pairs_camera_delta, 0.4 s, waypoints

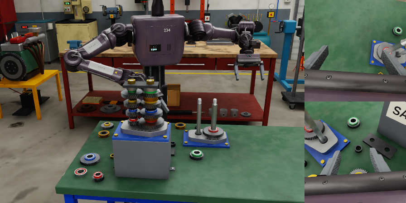R 45 52 1455, 51 77 -38, -78 24 -57, 59. L 476 -116 1440, 0 93 -36, -100 1 3, 110. Base. Camera 719, -2 -93 -36

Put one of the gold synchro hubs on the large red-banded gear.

R: position x=-107 y=+21 z=+24 rotation rx=-0.4 ry=-1.4 rz=-0.7 grip=+18 | L: position x=+0 y=+0 z=+0 rotation rx=+0.1 ry=+0.0 rz=-0.1 | base forward=+0 left=+0 turn_left=+0.0
